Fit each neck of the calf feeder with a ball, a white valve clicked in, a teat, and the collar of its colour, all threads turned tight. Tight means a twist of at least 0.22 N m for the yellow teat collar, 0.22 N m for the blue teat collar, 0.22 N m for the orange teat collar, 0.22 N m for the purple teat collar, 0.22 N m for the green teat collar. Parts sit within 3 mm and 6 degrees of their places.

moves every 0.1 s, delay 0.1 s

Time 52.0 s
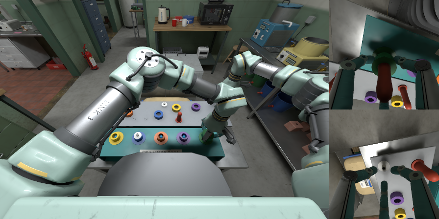C551 R589623372500600500436500423037t500474646i522513646m477513646e610555304 L552624311500600500435500424048t500533646i528484645m473485645e486541313 E500550

R498520499t500504500i496498500m503498500 L498501499500504500500t500502500i501499500m499499500
R498519499t500504500i496498500m504498500 L498499499t500503500i502499500m498499500
R499515499t500504500i496498500 L499493498500498500500t500503500i503499500m497498500
R499511499t500504500i496497500m504498500 L499483498500493500500e498495500
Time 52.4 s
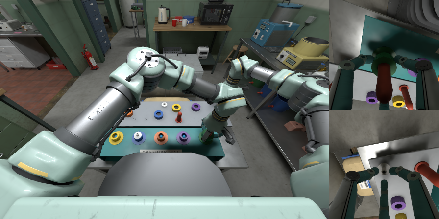C551 R589629372500600500436500423027t500479646i518511646m480511646e610558305 L552625311500600500432500427053t500536646i530482646m472484646e486541313 E500550

R499506498500499500500t500504500i496497500m504498500 L499468498500487500500t500501500
R499501498500498500500t500504500i496497500m504498500 L498456499500483500500t500501500i501499500m497498500
R499499498500497500500t500504500i496498500m504498500 L495446500500480500500t500501501i501499501m497498501
R499498498500497500500t500504500i496498500m504498500 L488444501500480500500t500502501i501499501
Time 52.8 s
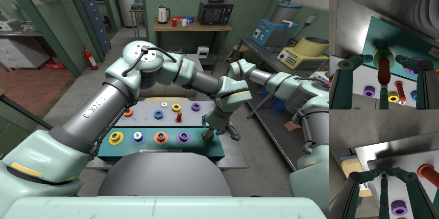C551 R589633372500600500437500423017t500484646i514508647m485509646e609560305 L552616311500600500442500419058t500538646i533481646m469482646e485537313 E500550

R499498499500497500500t500504500i495498500m504497500 L470457504500479500500m498499501
R499497499500497500500t500499500i500499500m504497500 L450475508500479500500i501500500
R499493499t500503498i496497497m503498498 L436489512500479500500
R498487498t500510495i488492492m511494493 L431496513500480500500
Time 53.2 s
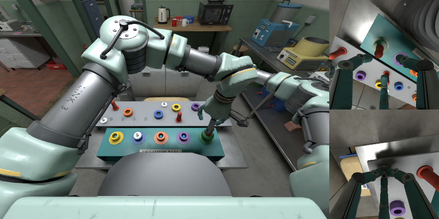C551 R589632372500600500440500420011t500486647i511507648m488507647e609560305 L544601312500600500463500407062t500539647i534481647m466480647e475526314 E500550

R495476495t500514494i484491490m514492491 L430498513500480500500
R491468490t500512494 L431499512500480501500
R480464480501501500500 L431499511500479501500e434502505
R468466470 L431499511500479501500
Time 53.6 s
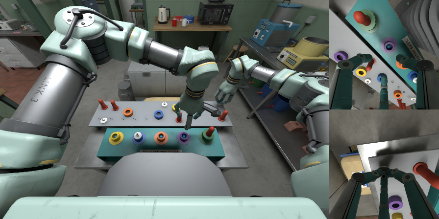C551 R589626370500600500440500420008t500488646i509506646m489506646e611556304 L521600317500600500486500401063t500539647i534481647m466480647e453523318 E500550

R459472461500501500500 L431499512500479500500
R453480457 L431499513500479500500
R452487455499501500500t500513493i484489490m516492490 L431499513500480500500
R451491455t500514492i482488488m518490488 L431499513500480501500
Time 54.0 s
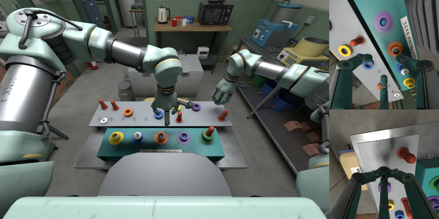C551 R577617360500600500439500420008t500488646i509506646m489506646e616551300 L498601321500600500511500401063t500539647i534481647m466480647e430524317 E500550

R451494454500502500500t500516491i481487486m520489486 L431499512500480501500
R451497454m520489487 L431499512500479501500
R451498454t500513493i484489489m517491490 L431499512500479500500
R451499454499501501500t500511494i487491491m514493492 L431500512500479500500
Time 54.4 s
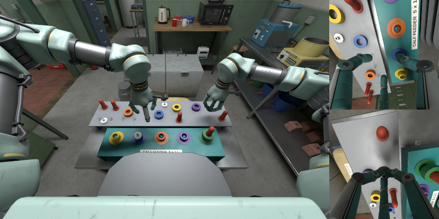C551 R561615344500600501438501421007t500488646i509506646m489506646e616551300 L475601326500600500534500406063t500539647i534481647m466480647e408525310 E500550

R451499454 L431501512500479500500
R451499454 L431503513500479501500
R451499455500501500500 L432505513500480501500
R453499455i487490492e467506523 L433508513500480501500
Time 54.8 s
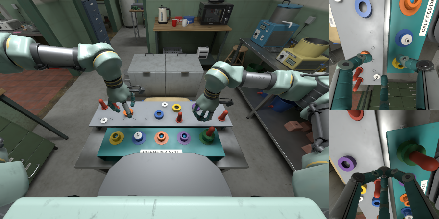C551 R544615329500600500437500422008t500488646i509506646m489506646e611553305 L452601330500600500557500418063t500539647i534481647m466480647e390527299 E500550

R457498459500502500500e467505522 L433512512500480500500
R463498464e466505520 L434516511500479500500
R472499473e473505515 L437523511500479500500e475518476
R480500480 L442529510500479501500e481519482
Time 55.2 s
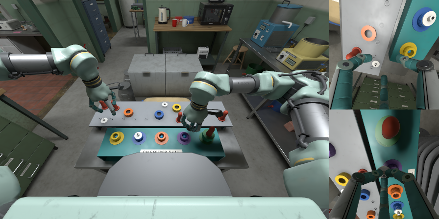C551 R531615317500600501436501423008t500488646i510506646m489506646e599555313 L432604334501600500572499431063t500539647i534481647m466480647e378532288 E500550

R489498489 L455533509500480501500
L468537505500480501500
R500499497499500501500 L482533503500482501500
L491525501501485501500
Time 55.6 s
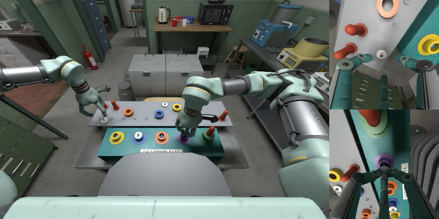C551 R524615310500600500436501423008t500488646i510506646m489506646e594556316 L412616338501600499588499453063t500539647i534481647m466480647e372539283 E500550

L497514500
R501499499
L501500499
L501498499500499500500
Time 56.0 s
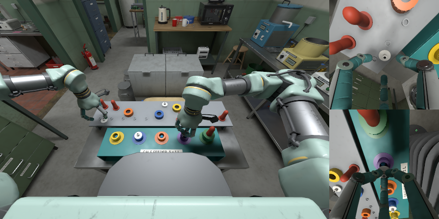C551 R524615310500600500436499423008t500488646i510506646m489506646e594556315 L410623339500600500594500465063t500539647i534481647m466480647e371542283 E500550

hold
hold
hold
L502499499
